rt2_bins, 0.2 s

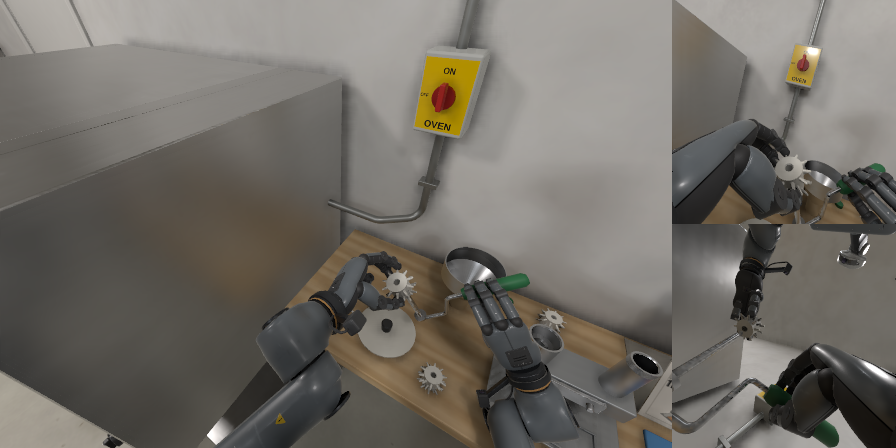R 511 -171 228, 93 35 15, -30 42 86, 19, tips 17 25 124, 25 60 124, 6 60 125, -14 60 121. L 472 -16 259, 37 -77 -51, -92 -26 -28, 43, tips 17 -16 123, 27 -80 125, 6 -70 124, -14 -43 56. Base. Camera 134 17 669, 75 17 -64, 21 -98 0

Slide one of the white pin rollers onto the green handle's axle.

0 128 128 128 128 128 128 243 128 128 128 128 128 128 128 128 128 128 128 128 130 123 121 128 128 128 180 128 128 128 128 128 128 128 128 128 128 128 128 128 128 128
